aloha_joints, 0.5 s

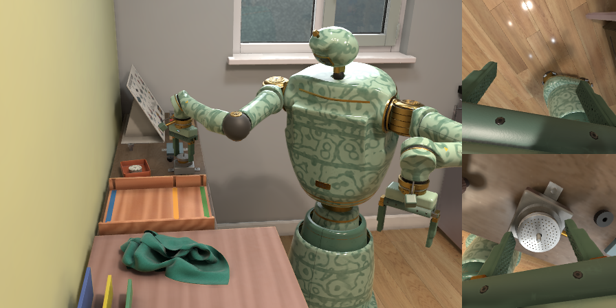R joints 96 -12 89 120 59 113 42, 350 -491 61, -1 0 -100, -13 -99 1, 69. L joints 107 62 -86 91 133 -120 70, 538 390 139, 0 0 -100, 0 -100 0, 110. Torso joints 220. Camera 1647 638 779, -76 -53 -38, -58 81 2
[1.870, 1.087, -1.500, 1.596, 2.319, -2.096, 1.226, 1.00, 1.675, -0.202, 1.556, 2.092, 1.033, 1.980, 0.733, 0.63, 0.220]

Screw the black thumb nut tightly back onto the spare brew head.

[1.870, 1.087, -1.500, 1.596, 2.319, -2.096, 1.226, 1.00, 1.700, -0.201, 1.544, 2.096, 1.003, 1.983, 0.726, 0.64, 0.220]
